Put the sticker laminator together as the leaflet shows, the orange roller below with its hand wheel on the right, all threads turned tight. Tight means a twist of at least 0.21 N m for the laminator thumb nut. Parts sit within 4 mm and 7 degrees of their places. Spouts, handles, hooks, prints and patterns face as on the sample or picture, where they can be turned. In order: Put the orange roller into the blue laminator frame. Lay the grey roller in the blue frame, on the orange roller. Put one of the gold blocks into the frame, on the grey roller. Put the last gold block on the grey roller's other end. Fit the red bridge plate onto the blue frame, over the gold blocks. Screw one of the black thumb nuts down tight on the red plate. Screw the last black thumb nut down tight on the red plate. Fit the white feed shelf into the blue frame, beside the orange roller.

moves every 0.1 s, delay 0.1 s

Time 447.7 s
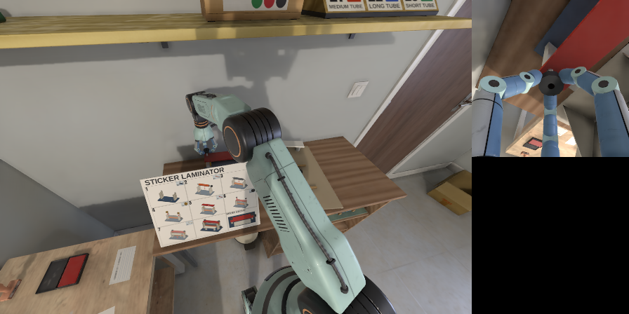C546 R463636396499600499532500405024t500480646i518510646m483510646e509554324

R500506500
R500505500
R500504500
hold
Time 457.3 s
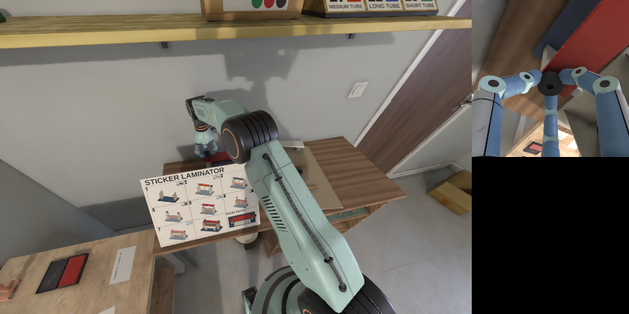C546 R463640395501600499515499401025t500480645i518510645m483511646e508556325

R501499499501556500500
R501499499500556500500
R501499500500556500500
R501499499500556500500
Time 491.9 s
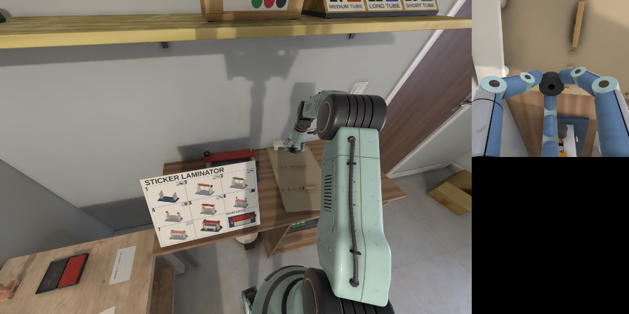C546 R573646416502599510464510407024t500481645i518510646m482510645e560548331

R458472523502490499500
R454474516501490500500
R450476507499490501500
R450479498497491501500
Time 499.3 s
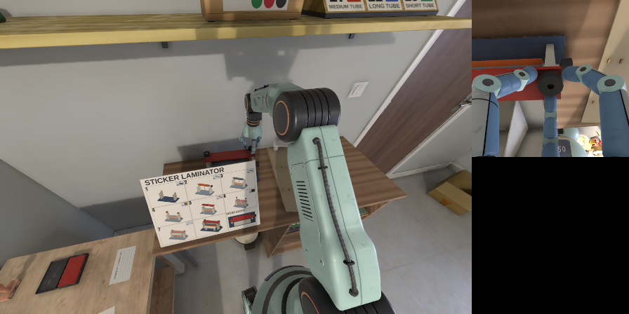C546 R520640405501600499598499480038t500473647i524513647m476514647e536543327

R500500500500444500500
R500500500500444500500
R500500500499445500500
R500500499499445500500
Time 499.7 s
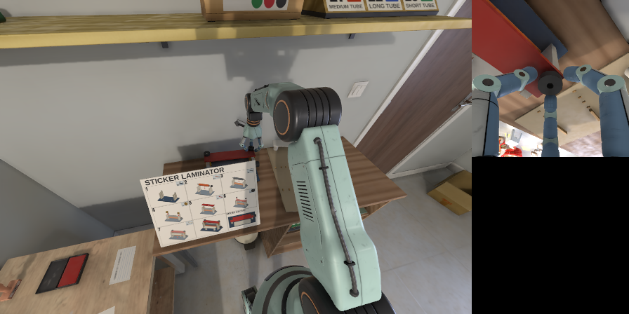C546 R520640405501600500580500560038t500473647i524513647m476514647e536543326

R500500500500445500500
R500500500500444500500
R500500500499445500500
R500500500499444500500
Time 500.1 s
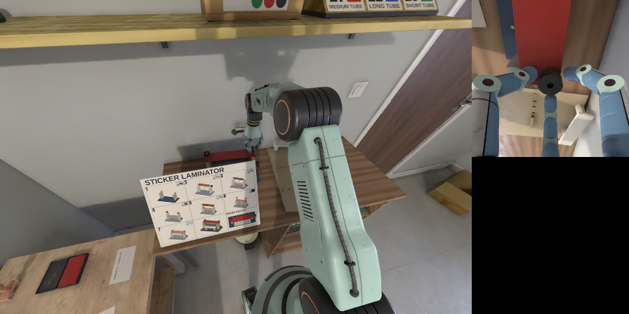C546 R520640405500600500509500600038t500473647i524513647m476514647e536543326

R500500500500444500500
R500500500500444500500
R500500500500443500500
R500500500499444500500
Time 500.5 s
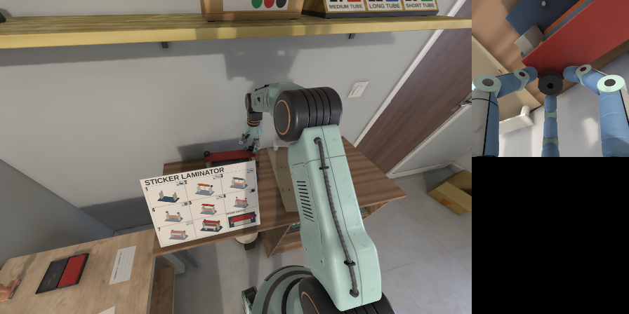C546 R520640405500600499431500572038t500473647i524513647m476514647e536543326

R500500500499445500500
R500501500500444500500
R500500500500444500500
R500500500500445500500
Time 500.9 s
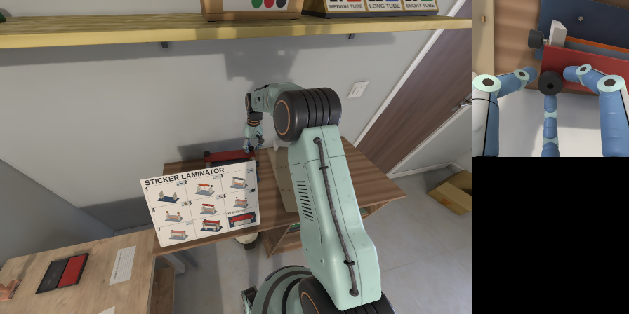C546 R520640405500600499400500497038t500473647i524513647m476514647e536543327

R500500500500443500500
R500500500500445500500
R500500500500444500500
R500500500500445500500
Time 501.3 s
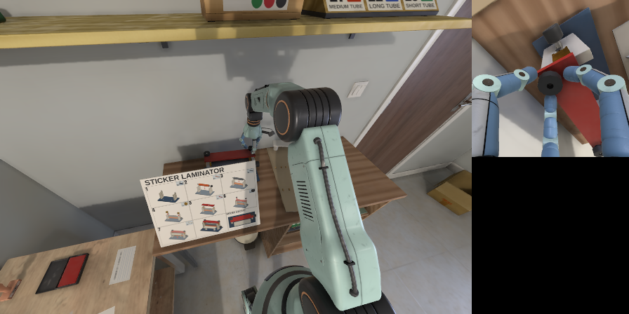C546 R520640405500600499436499423038t500473647i524513647m476514647e536543327

R500500500500444500500
R500500500500457500500
R500500500500480500500
hold
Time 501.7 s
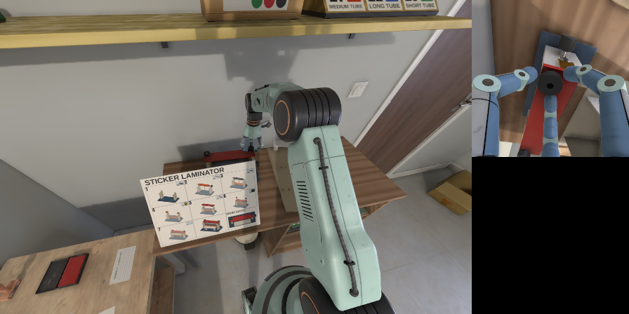C546 R520640405500600499501499400038t500473647i524513647m476514647e536543327

hold
Rt500506500i495497500m505497500
Rt500503499i498499499m502498499
Rt500507498i491495497m509494497
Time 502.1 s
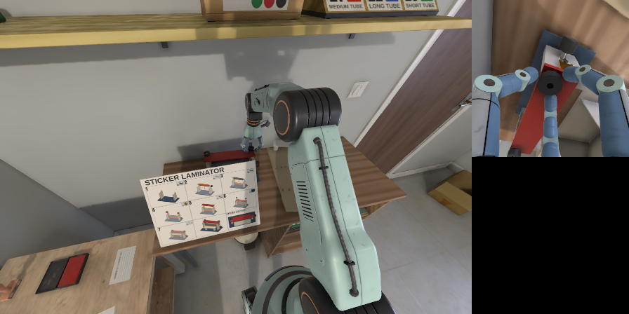C546 R520640405500600499502499400032t500477646i521512647m479512647e536543327

Rt500505500i496498500m505497500
Rt500503501m500500501
Rt500503499i495498498m505497498
Rt500509495i487493493m513492492
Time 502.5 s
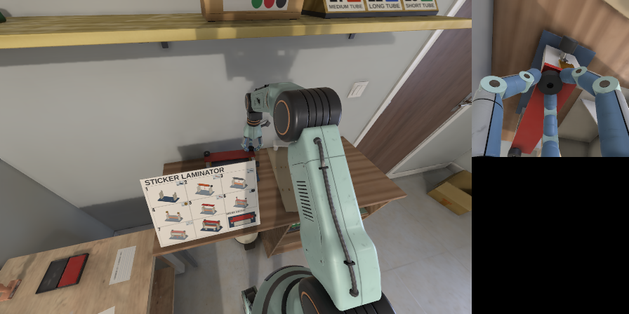C546 R520640405500600499502499400027t500479647i519511647m481511647e536543327

Rt500514492i481489489m520489488
R500500500500503500500i483490490m518489489
R500500500500523500500m517490490
R500499500501545500500t500513494
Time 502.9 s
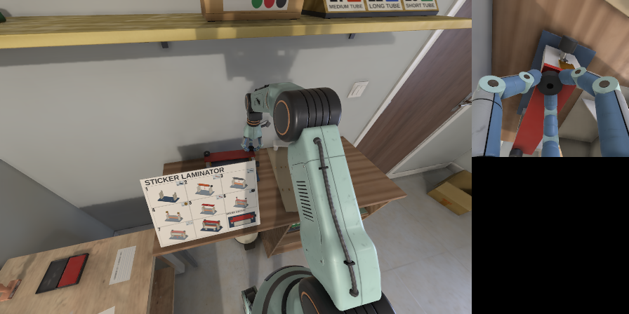C546 R520640405500600499488499401024t500480645i518510645m483511645e536543327

R500499500501555500500
R500499501500555500500m516489491
R500500501500555500500
R501500501500557500500
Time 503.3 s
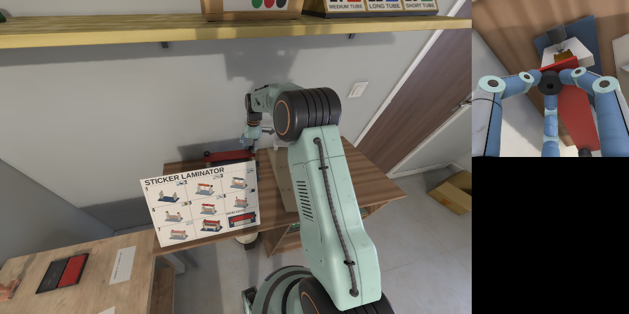C546 R519640405500600499419500442024t500480645i518510645m483511645e536543327

R501499500500557500500
R501499500501557500500
R501500500501555500500
R501500500500555501500
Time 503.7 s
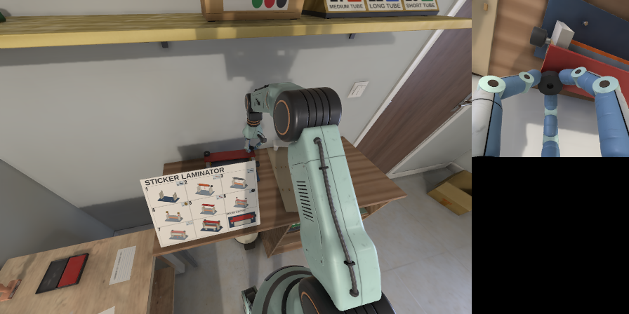C546 R520640405500600500403500523024t500480645i518510645m483511645e536543326

R501499500500556501500
R501499500500557500500
R501500500500555500500
R501500500500555500500m516488491
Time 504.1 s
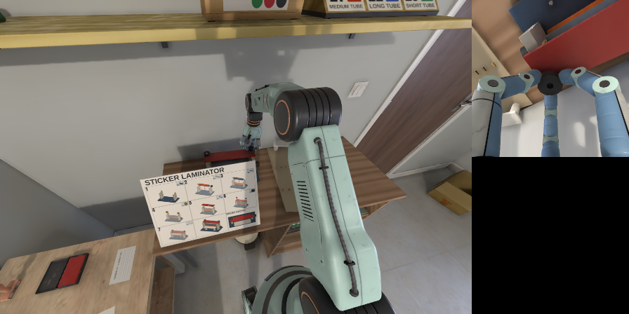C546 R520640405500600499453500588024t500480645i518510645m483511645e536543326

R501499500500556500500
R501500500500556500500
R501500499500555500500
R501499499500555500500
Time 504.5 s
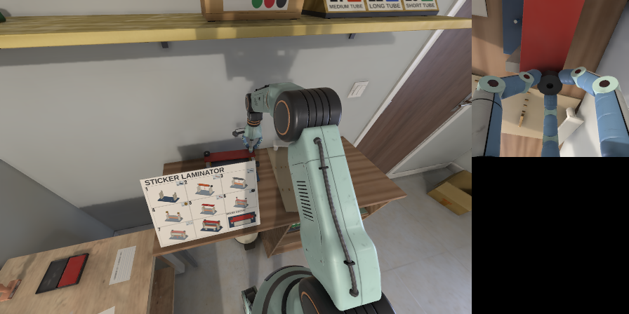C546 R520640405500600499535501594024t500479645i518510645m483510645e536543327

R501500499500556500500
R500500499501556500500
R500499499501556500500
R500500499500556500500
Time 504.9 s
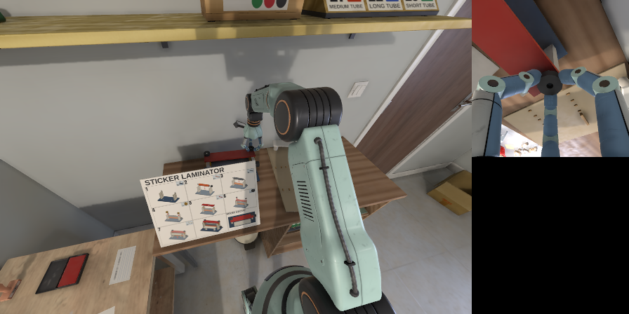C546 R520640405500600500594500535024t500479645i518510645m483510645e536543326

R500500500500555500500m515488491
R500500500500557500500
R500500500500556500500
R500500500500557500500
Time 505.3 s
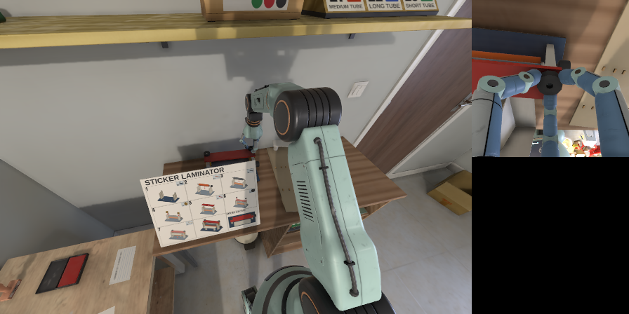C546 R520640405500600499589499454024t500479645i517510645m483510645e536543327

R500500500500556500500
R500500500500551500500
R500500500500532500500
R500499500500513500500
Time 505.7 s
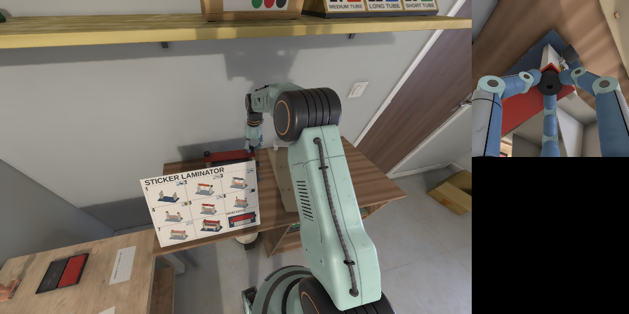C546 R520640405500600499539499408024t500479645i517510645m482510645e536543327

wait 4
Rt500507497i492495496m508494496
Rt500499500i500499500m501500500
Rt500498500i502501500m498501500
R500500500t500497500i503502500m497502500
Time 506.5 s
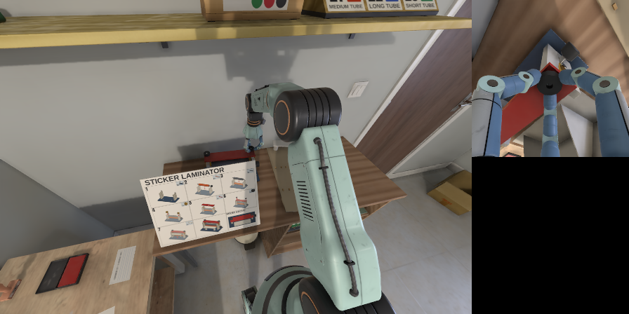C546 R520640405500600499537499407027t500478646i518510646m481510646e536543327

hold
hold
Rt500499500i502501500m498501500
Rt500498501i502501501
R500500500500487500500t500498501i502501501m498501501
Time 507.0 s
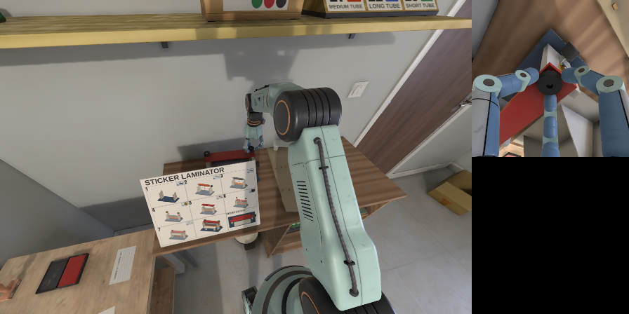C546 R520640405500600499537499407034t500475646i522512646m478512646e536543327

R500500500500465500500i502501501
R500500500500450500500t500499500
R500500500500445500500t500499500m499501500
R500500500500443500500
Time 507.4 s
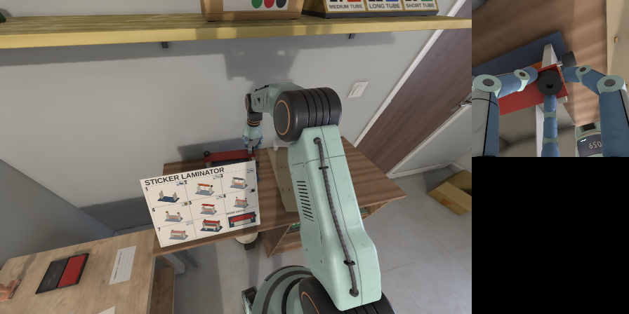C546 R520640405500600499586499449038t500473647i523513646m477513647e536543327

R500499500500444500500
R500499500500444500500
R500500500500445500500
R500500500500445500500
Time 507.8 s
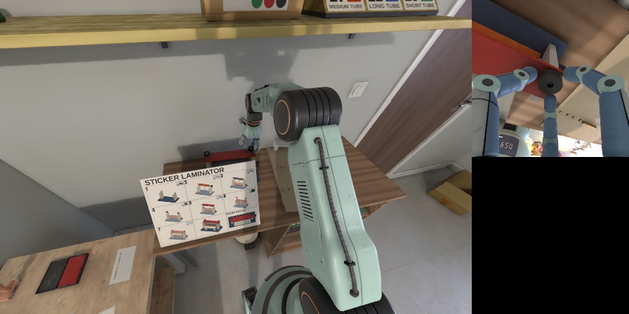C546 R520640405500600500595500531038t500473647i523513646m476514647e536543326

R500500500500444500500
R500500500499444500500
R500500500499444500500
R500500501500445500500
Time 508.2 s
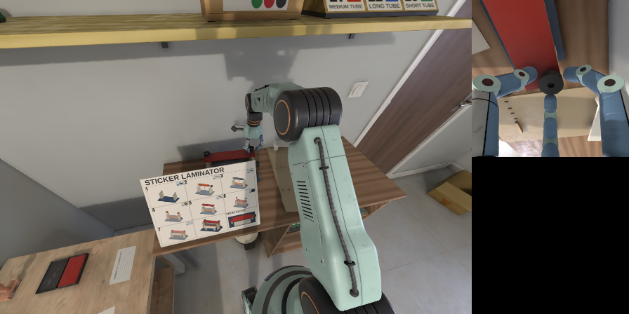C546 R520640405500600499539501592038t500473647i523513646m476514647e536543326

R500500500500445500500
R500500500500444500500
R500500500500445500500
R500500500500444499500
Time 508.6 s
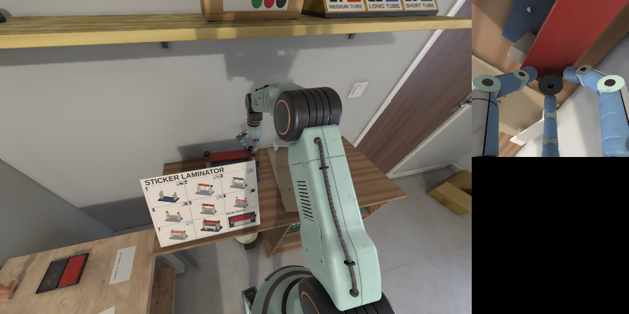C546 R520640405500600500457500590038t500473647i523513646m476514647e536543326

R500500500500445499500
R500500500499445500500
R500500500499444500500
R500500500500443500500
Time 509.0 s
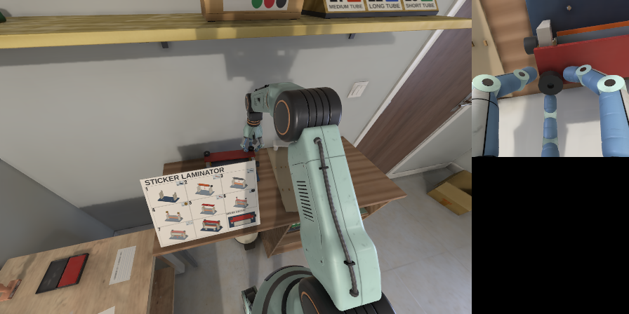C546 R520640405500600499404500528038t500473647i523513646m476514647e536543327

R500500500500444500500
R500500500500444500500
R500500500500445500500
R500500500500444500500
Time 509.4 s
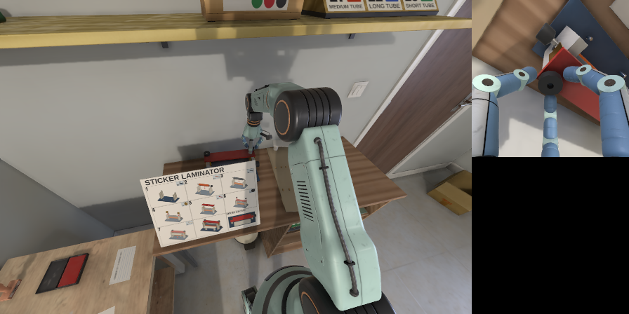C546 R520640405500600499415500448038t500473647i523513646m476514647e536543326

R500500500500443500500
R500500500500444500500
R500500500500445500500
R500500500500457500500
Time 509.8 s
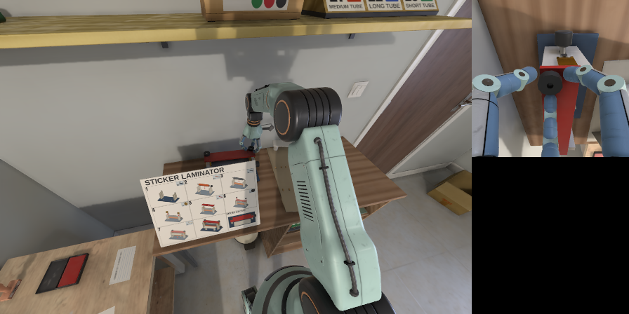C546 R520640405500600499483499401038t500473647i523513646m476514647e536543327

R500500500500479500500
hold
hold
Rt500506500i495497500m505497500
Rt500503500i498499500m502499500
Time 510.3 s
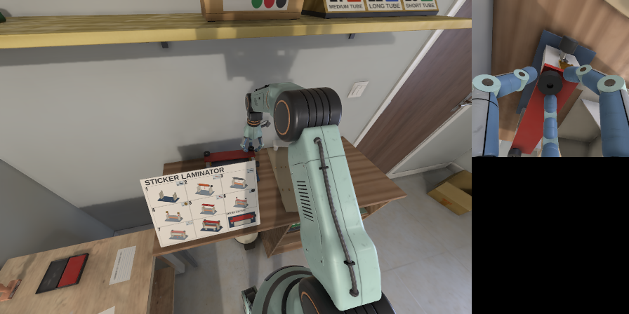C546 R520640405500600499502499400038t500473647i523513646m476514647e536543326

Rt500507498i491495497m509495497
Rt500505500i496498500m505497500
Rt500499500
Rt500504498i496498498m504498498
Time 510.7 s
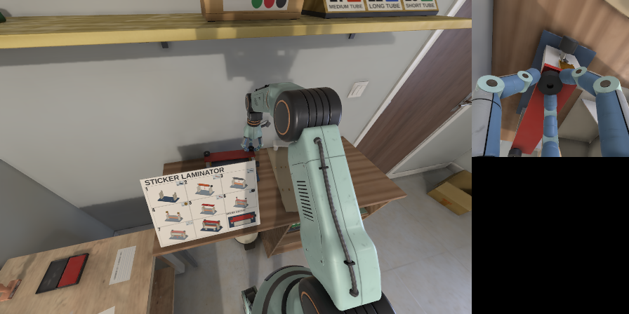C546 R520640405500600499502499400028t500478647i519511646m481511646e536543326

Rt500510495i488493493m512493493
Rt500512495i487493493m513493493
R500500500500504500500m512493494
R500500500501523500500i488493494m512493494
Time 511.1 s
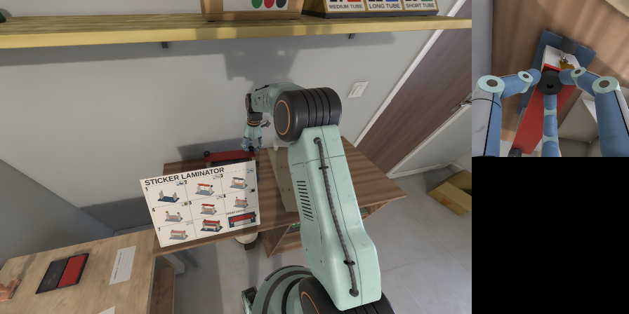C546 R520640405500600499501499400025t500478646i517510645m482510646e536543326

R500500500501544500500
R500500500500553500500t500511496i486492493m514491493
R500500500500556500500t500513494i484491491m515490491
R500500500500557500500t500514493i482490490m517489490
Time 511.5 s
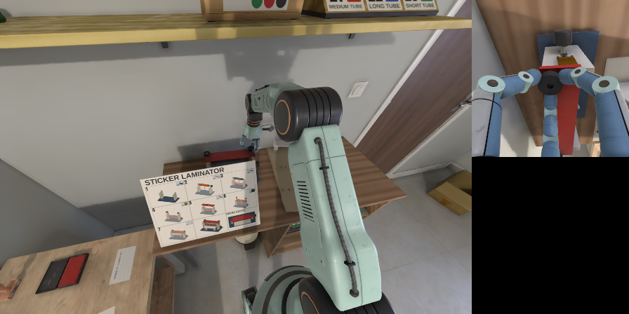C546 R520640405500600500440500420025t500479646i518510645m482511646e536543326

R500500500500555500500
R500500500500556500500t500514494
R500500500501556500500
R500500500501556500500
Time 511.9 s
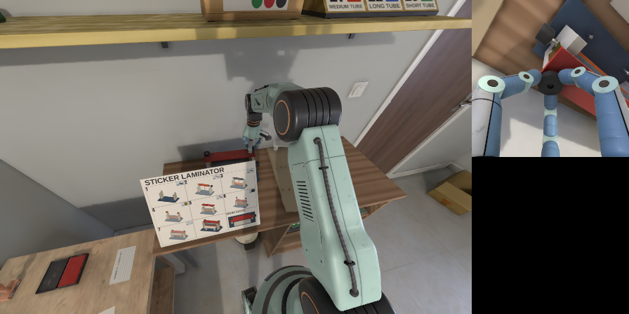C546 R520640405501600500400501492025t500479645i518509645m483510645e536543326

R500500500500557500500
R500500500500556501500
R500500500501555500500
R500500500501556500500
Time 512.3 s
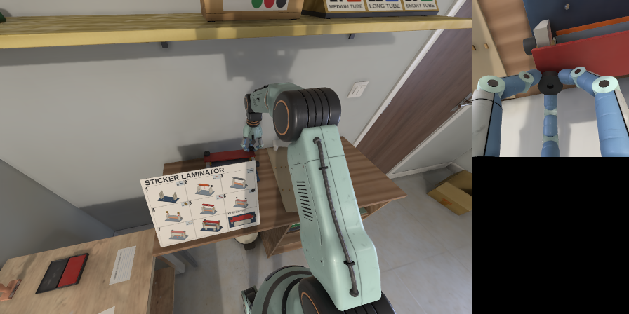C546 R520640405501600500428501569025t500479646i518509645m483511645e536543326

R500500500500557500500
R501500500500555500500
R501500500501555500500
R501500500501556500500
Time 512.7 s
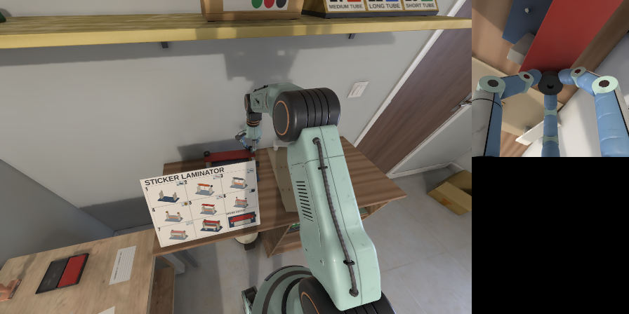C546 R520640405501600499504501600025t500479646i518509645m483511645e536543326

R501500500501556500500
R501500500501556500500
R501500500501557500500i481492490
R501500500500556501500
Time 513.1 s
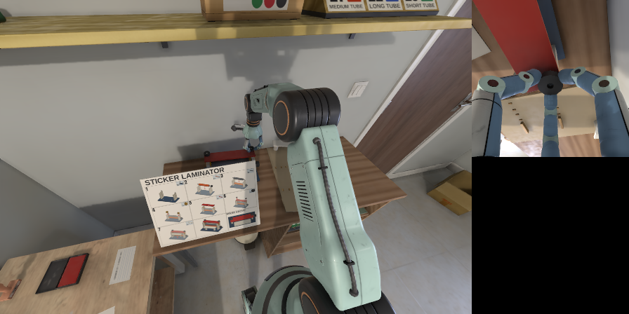C546 R520640405501600499578500563025t500479646i518509645m483510645e536544327

R501500500500555501500
R501500500501555500500
R501500500501556499500
R500500500500555500500
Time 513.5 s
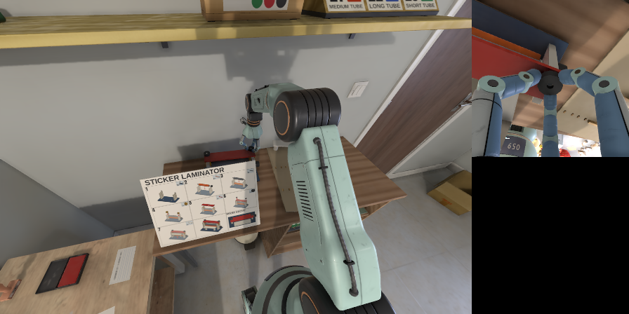C546 R520640405500600499599500483025t500479646i517510645m482510645e536544327

R500500500500556500500
R501500500500556500500
R500500500501552500500
R500500500501532500500
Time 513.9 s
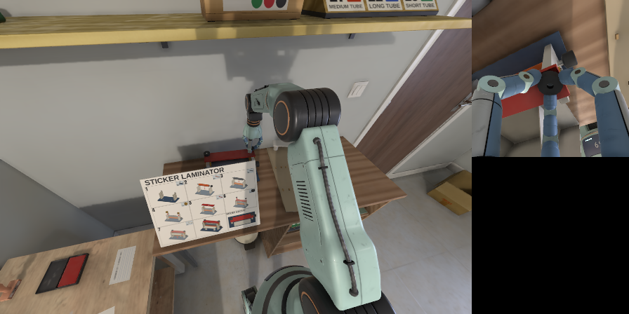C546 R520640405500600499554499416025t500479646i517510645m482510645e536543327

R500500500500512500500
hold
hold
Rt500510495i487493493m513492493
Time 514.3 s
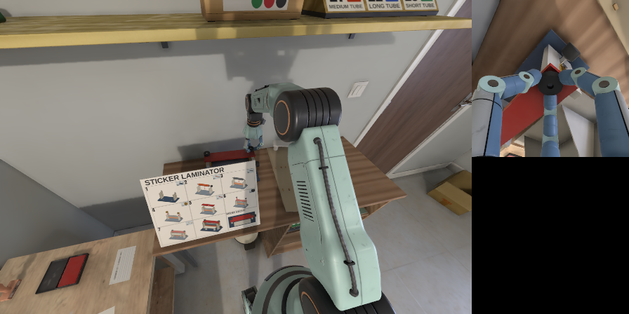C546 R520640405500600499536499407026t500478646i518510645m482511646e536543327

Rt500504499i495497498m505497498
Rt500499500i501500500m499500500
Rt500497500i503502500m497501500
Rt500497500m497502500
Rm498501500
Rt500498500i502501500m498501500
Rt500498500i503501500m498501500
R500500499500496500500i503501501m498501501
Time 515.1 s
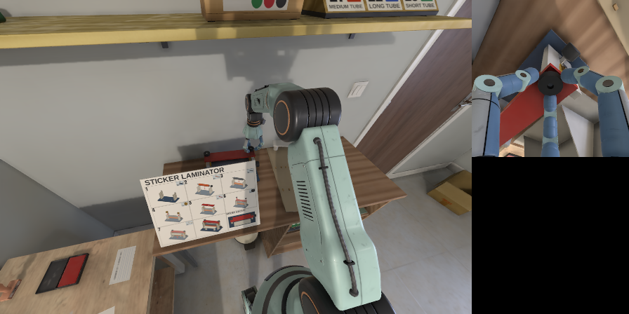C546 R520640405500600499536499407034t500475646i521512645m478512646e536543327

R500500499500476500500i502501501
R500500500500456500500t500499501m499501501
R500500501500446499500
R500500500500445499500
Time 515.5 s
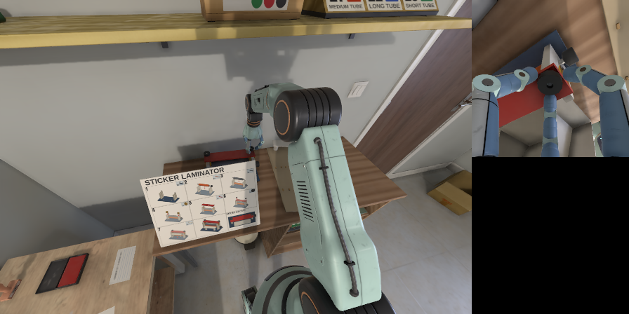C546 R520641405500600499573500432038t500473647i523513646m476513647e536543327

R500500500499444500500
R500500500499444500500
R500500500500444500500
R500500500500444500500
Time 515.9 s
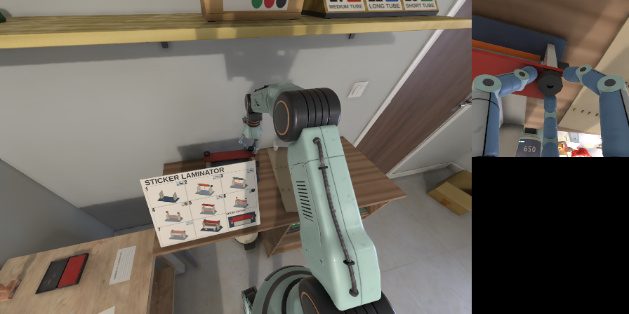C546 R520641405501600499599499511038t500473647i523513646m476514647e536543326

R500500500499445500500
R500500500499444500500
R500500500500444500500
R500500500500443500500
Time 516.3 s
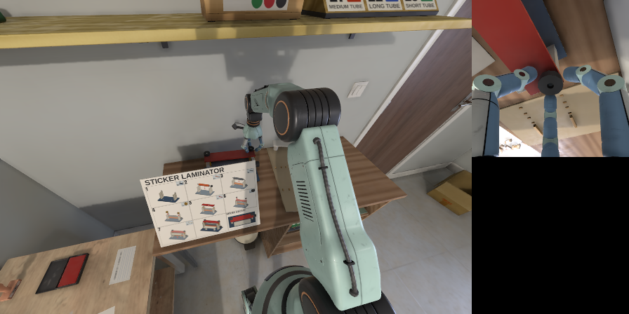C546 R520641405501600499558500581038t500473647i523513646m476514647e536543326

R500500500499445500500
R500500500499445500500
R500500500500444500500
R500500500500444500500
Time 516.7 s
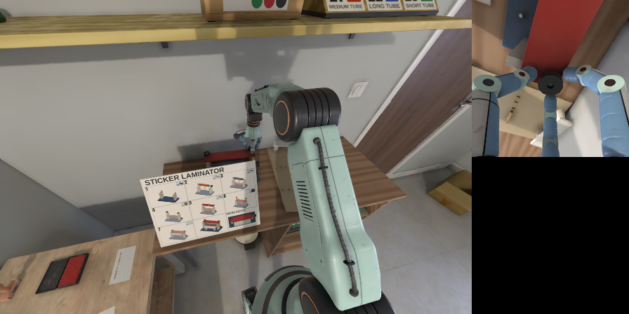C546 R520641405500600499477501597038t500473647i523513646m476514647e536543326

R500500500500445499500
R500500500500445499500
R500500500499445500500
R500500500499444500500
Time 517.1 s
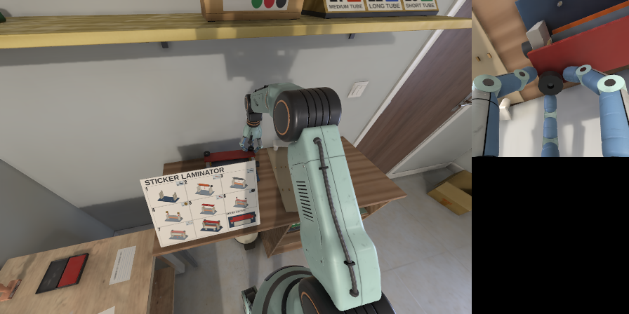C546 R520640405501600500412501548038t500473647i523513646m476514647e536543327

R500500500499444500500
R500500500500445500500
R500500500500444500500
R500500500500445500500
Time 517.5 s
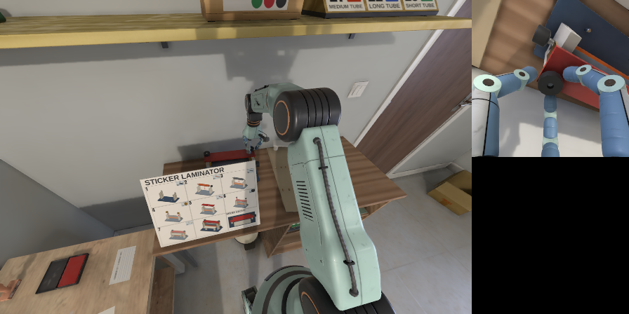C546 R520641405500600499406500466038t500473647i523513646m476514647e536543327

R500500500500444499500
R500500500500444499500
R500500500499445500500
R500500500499449500500
